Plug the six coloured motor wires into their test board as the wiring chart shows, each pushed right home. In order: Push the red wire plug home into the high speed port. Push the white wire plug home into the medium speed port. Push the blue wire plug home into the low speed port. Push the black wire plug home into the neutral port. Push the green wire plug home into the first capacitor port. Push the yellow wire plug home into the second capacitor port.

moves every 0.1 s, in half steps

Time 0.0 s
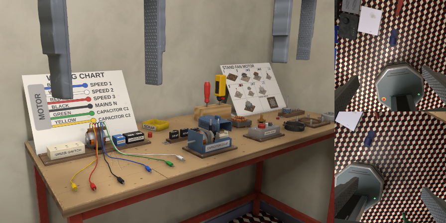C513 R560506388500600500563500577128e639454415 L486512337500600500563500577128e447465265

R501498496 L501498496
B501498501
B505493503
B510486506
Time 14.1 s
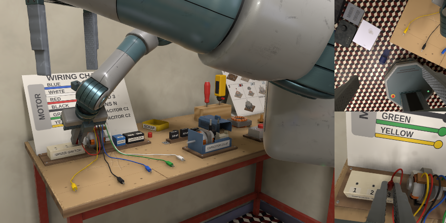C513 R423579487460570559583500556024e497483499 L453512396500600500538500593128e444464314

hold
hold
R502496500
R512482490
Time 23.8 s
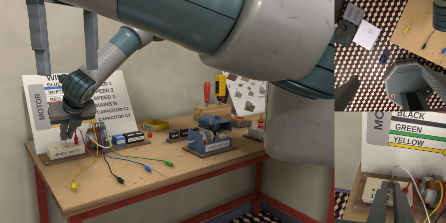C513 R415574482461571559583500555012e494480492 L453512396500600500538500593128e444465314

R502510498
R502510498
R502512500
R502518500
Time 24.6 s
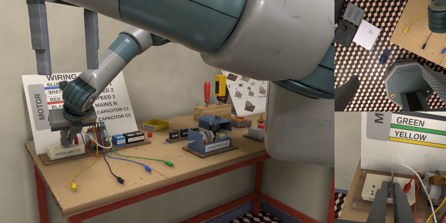C513 R415578482460569560583500555012e493484490 L454512395500600500538500593128e444465314

Re501528508
R502518500
hold
R502508500e502520510
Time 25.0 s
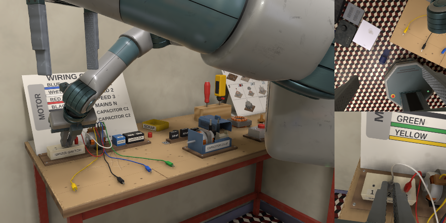C513 R415579482460569560583500555012e493486491 L454512396500600500538500593128e444465314

R502500500e506514515
R502496500e506512515
R502494500
R502492500
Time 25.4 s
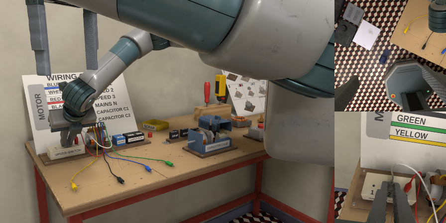C513 R415579482461570559583500555012e494487493 L453512396500600500538500593128e444465314

hold
hold
hold
R502492498500500500513
hold
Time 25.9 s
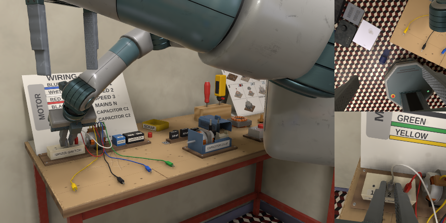C513 R415579482461571559583500555025e494487493 L453512396500600500538500593128e444464314

R504498499
hold
R509492495
R519472483
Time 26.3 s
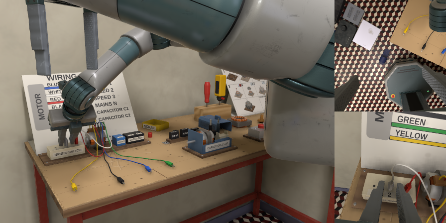C513 R415579481461571559583500555025e494487493 L453512396500600500538500593128e444464314

R537450467494500497500
R559436454483500491500
R576434451472502484500
R584440452465502479500
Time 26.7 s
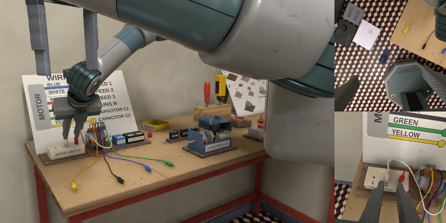C513 R424569475464577553583501555025e497479497 L453512395500600500538500593128e444464314

R585452456461504476500
R583464462459504474500
R582472468459504474500
R581480472459502474500
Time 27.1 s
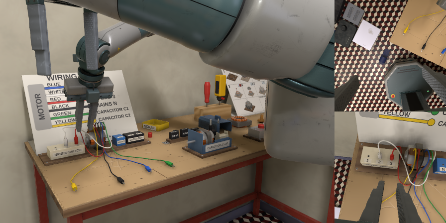C513 R435563468474589537584502554025e505474506 L453512396500600500538500593128e444464314

R581486474459502476500
R579490475457504475500e544516557
R579496475457504475500e544520555
R576498477457504473500
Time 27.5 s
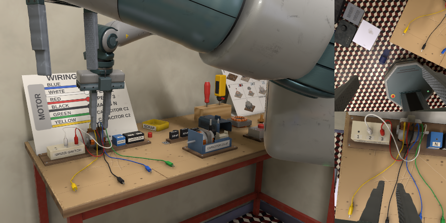C513 R449561464488598516585502552025e513475517 L453512396500600500538500593128e444465314

R576502479459502474500
R574506481459502476500
R571510482459502476500
R571514482459502476500
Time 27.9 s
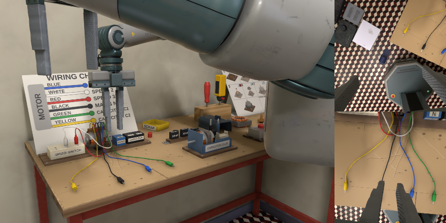C513 R462562460504599489587502550025e521481526 L453512396500600500538500593128e444465314

R569516484459504476500
R569520484459504476500
R567528486459504476500
R565534487459502476500
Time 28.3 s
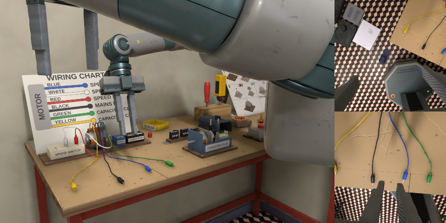C513 R472565458515594469588502548025e529491533 L453512396500600500538500593128e444465314

R562544489459502476500e537572526
R558552488459502476500e534582519
R550562491463502476500e527580512
R540566492469502479500
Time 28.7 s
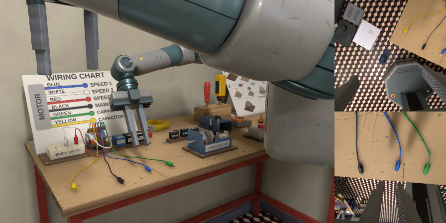C513 R483574456528579445589501546025e535504537 L453512396500600500538500593128e444465314

R527564494478502487500
R517552496
R509534497
R504516499498500500500
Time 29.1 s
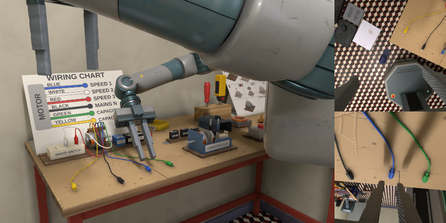C513 R487583455532571437589500546025e537513537 L453512396500600500538500593128e444465314

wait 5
R500498498
hold
hold
hold
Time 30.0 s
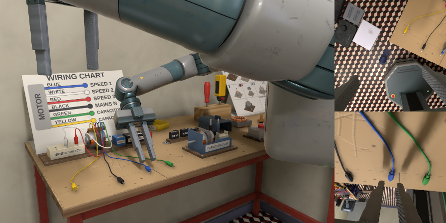C513 R487584455532571437589500546025e537514537 L453512396500600500538500593128e444465314

R501512496502502500500
R501524496502504500500
R503530496
R502524498
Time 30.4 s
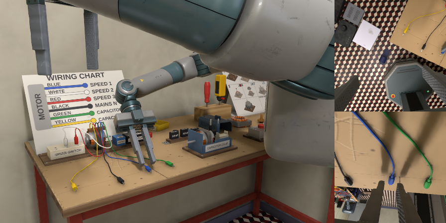C513 R486587455532571437590500544025e537516537 L453512396500600500538500593128e444465314

R502516500
R500508500
hold
hold
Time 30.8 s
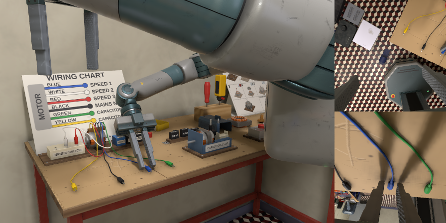C513 R486589455531571437590500544025e537517537 L453512396500600500538500593128e444465314

R502500498500500500475
hold
hold
hold
R500494498
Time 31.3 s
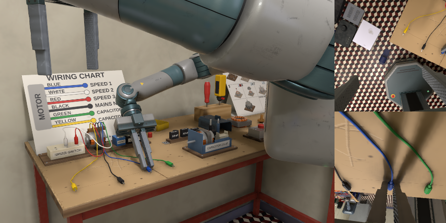C513 R487590455531571437590500544012e537517537 L453512396500600500538500593128e444465314

R498474500504500503500
R492446501507500505500
R477416505519500511500e486430502
R461400506530498517500e471406494
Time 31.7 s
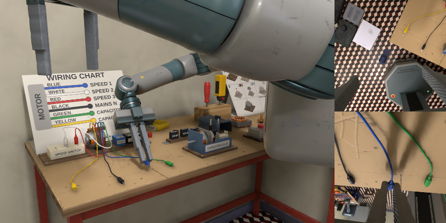C513 R485583455529574440590500544012e537512537 L453512396500600500538500593128e444465314

R444400510537496522500e458394484
R431412512541496524500
R423428517543496525500
R418438518543496525500
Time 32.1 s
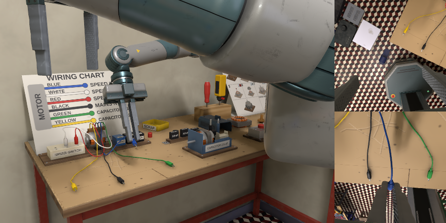C513 R474568457520589459589502546012e529495534 L453512396500600500538500593128e444465314

R416450520545496525500
R412456519545496527500
R412464521545496527500
R410470523545496527500e446438439
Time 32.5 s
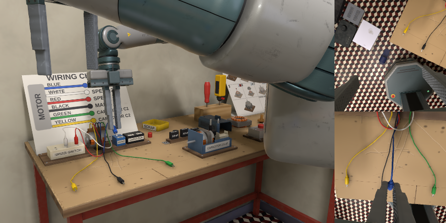C513 R459560461507598484587502549012e520483525 L453512396500600500538500593128e444465314

R410476523543498527500
R408482523543498527500
R407488525543496527500
R407494527545496527500
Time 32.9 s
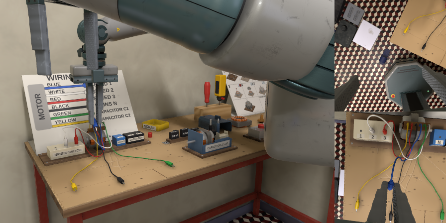C513 R444557465493599508586502551012e511474515 L453512396500600500538500593128e444465314

R407500527545496527500
R409506525545496527500
R409512527545496527500
R411520527545496527500
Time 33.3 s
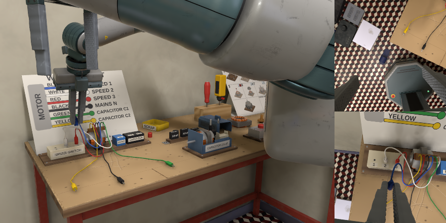C513 R428558469478592533585501553012e503472503 L453512396500600500538500593128e444465314

R413532529545496527500
R417544530543496527500
R429556528537496524500
R446562524530496519500
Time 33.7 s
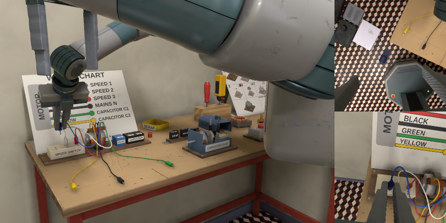C513 R413564474465577554584500555012e494478491 L453512396500600500538500593128e444465314

R467556517518496513500e473550462
R484544512
R495528505
hold
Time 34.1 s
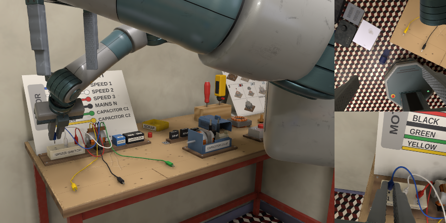C513 R408573477460570559583500556012e491484486 L453512396500600500538500593128e444465314

hold
hold
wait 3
R504498503
hold
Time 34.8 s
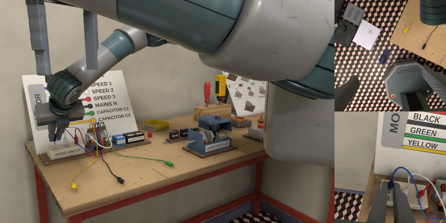C513 R408573477460571559583500556012e491485486 L453512396500600500538500593128e444465314

R504498503
R504498503
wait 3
R502504500
R502510498
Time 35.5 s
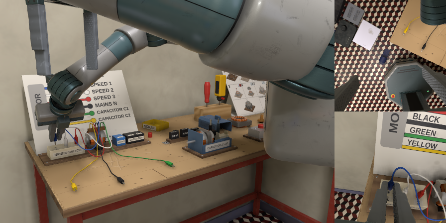C513 R408574477461571559583500556012e491485487 L453512396500600500538500593128e444465314

R502512498
R504510499502500502500
R504510501
R504512501
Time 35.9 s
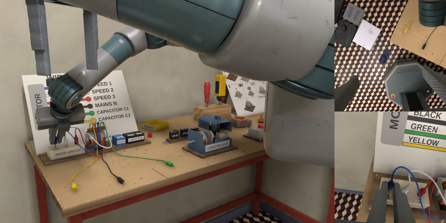C513 R408576477460570559583500556012e491486486 L453512396500600500538500593128e444465314

R502516500
R502522500
R504526501
R502530500
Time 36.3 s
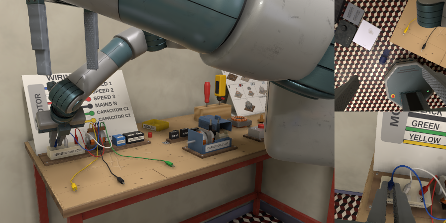C513 R408578477459569560583500556012e490488485 L454512395500600500538500593128e444465314

R502526500
R502526502496500497500
hold
R504516501
R504510501
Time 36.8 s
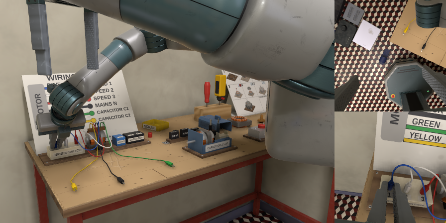C513 R408579477459568560583500556012e490490485 L454512395500600500538500593128e444465314

R504502501
R504498501
R504494501
hold
